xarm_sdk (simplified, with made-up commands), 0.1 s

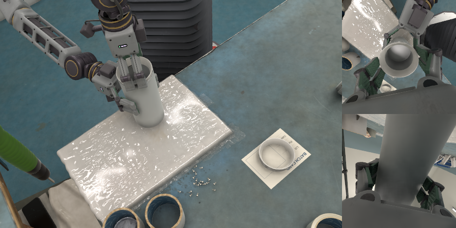R 596 27 112, 41 91 1, -91 41 0, 89. L 593 20 208, 0 0 -100, -95 -31 0, 88. Camera 1044 241 742, -52 -18 -84, -14 98 -12
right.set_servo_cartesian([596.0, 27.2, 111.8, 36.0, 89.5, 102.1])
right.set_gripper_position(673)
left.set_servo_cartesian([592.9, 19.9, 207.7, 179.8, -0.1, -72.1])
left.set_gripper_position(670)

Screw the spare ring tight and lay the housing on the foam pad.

right.set_servo_cartesian([596.1, 27.3, 112.3, 44.2, 89.5, 110.3])
right.set_gripper_position(599)
left.set_servo_cartesian([592.8, 19.9, 207.3, 179.7, 0.0, -86.4])
left.set_gripper_position(605)
